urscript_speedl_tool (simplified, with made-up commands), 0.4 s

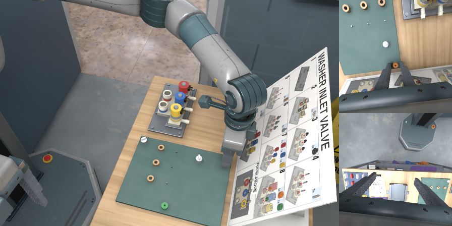R -256 538 172, 0 100 0, 36 0 93, 128. L 159 750 453, -1 100 1, 26 0 97, 30. Camera 776, 0 78 63, 100 0 0

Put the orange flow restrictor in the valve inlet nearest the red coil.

right: speedl(in_tool([0.000, 0.000, 0.000, 0.00, 0.00, 0.00]), a=5)
right: rq_move(0)
left: speedl(in_tool([0.000, 0.000, 0.001, 0.00, 0.00, 0.00]), a=5)
left: rq_move(227)
